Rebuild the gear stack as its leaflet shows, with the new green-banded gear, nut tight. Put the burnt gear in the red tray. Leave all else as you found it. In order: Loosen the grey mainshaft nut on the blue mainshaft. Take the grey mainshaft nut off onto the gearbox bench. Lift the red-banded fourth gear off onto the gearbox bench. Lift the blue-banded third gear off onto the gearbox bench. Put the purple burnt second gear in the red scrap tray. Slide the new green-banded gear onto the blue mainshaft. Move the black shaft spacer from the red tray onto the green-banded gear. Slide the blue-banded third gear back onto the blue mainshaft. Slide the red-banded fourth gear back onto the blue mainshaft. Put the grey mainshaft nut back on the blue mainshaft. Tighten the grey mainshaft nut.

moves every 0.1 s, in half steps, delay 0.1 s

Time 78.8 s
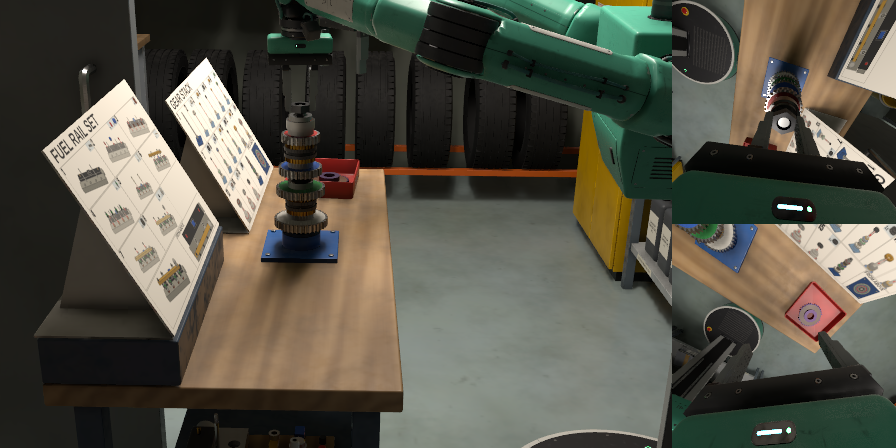C521 R505593704500600500431500572099e575551767 L486599641500600500401500513031e546554569

L504504500500614500500
L504504500500616500500e494518506
L504504500500614500500
L504504500500612500500e496514505
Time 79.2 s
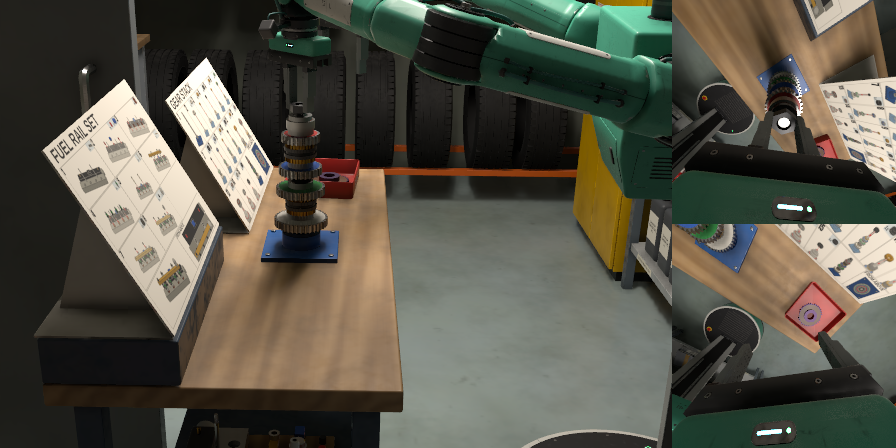C521 R505593704500600500431500572099e575551767 L486599641500600500434500575031e545556569

L504504500500614500500
L504504500500614500500e496514505
L506504499500610500500
L506504499500576500500
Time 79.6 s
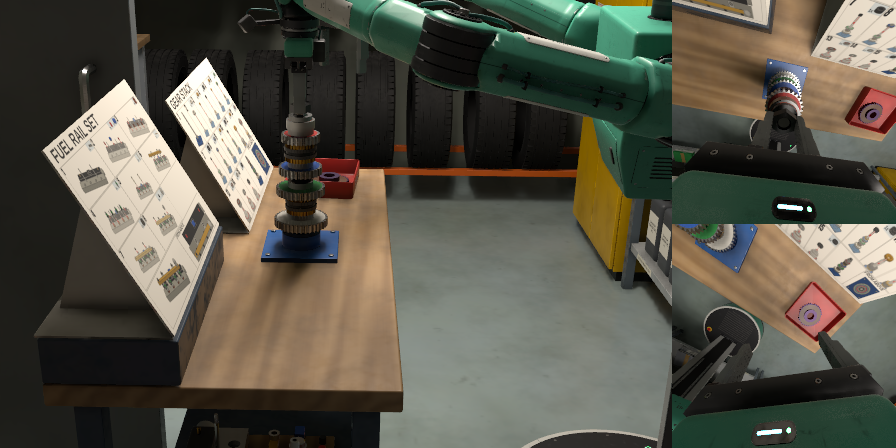C521 R505593704500600500431500572099e575551767 L486599641500600500520500598031e545558569

L506504499500534500500
hold
hold
L505504497500500500517
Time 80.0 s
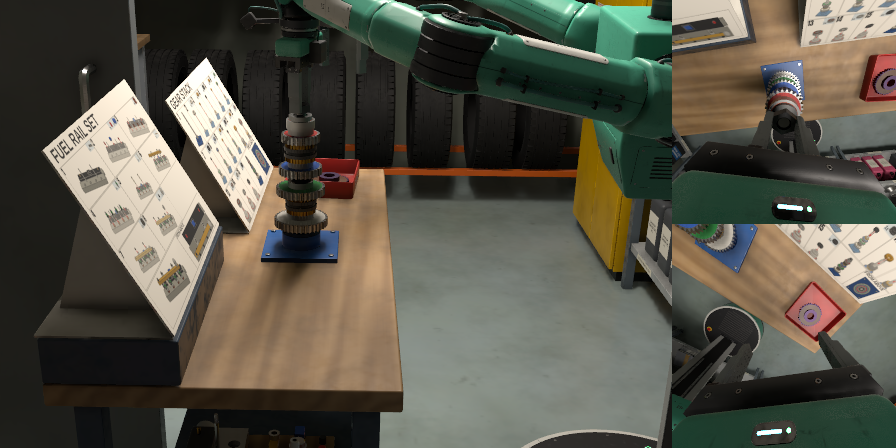C521 R505593704500600500431500572099e575551767 L486599641500600500534500594031e544559569

hold
L504502498
hold
L502498499500496500500
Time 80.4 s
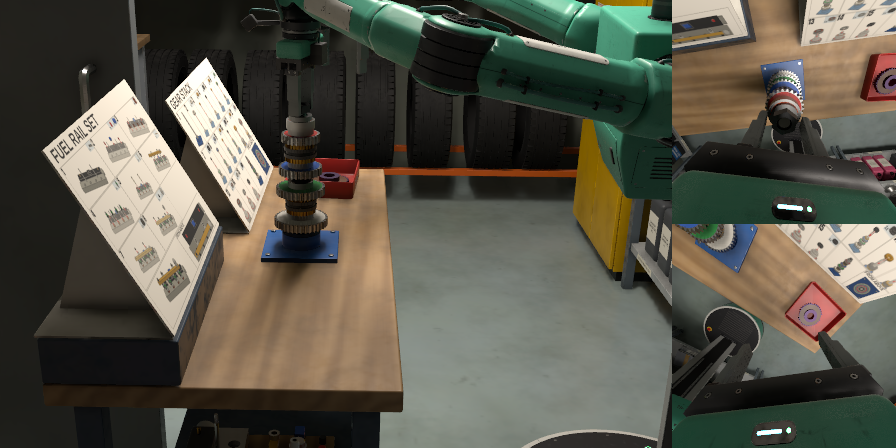C521 R506593704500600500431500572099e575551767 L486600641500600500534500594048e544559569

L502498499500460500500e501492506
L502498499500416500500
L504496500500390500500
L504498500500382500500e501494506
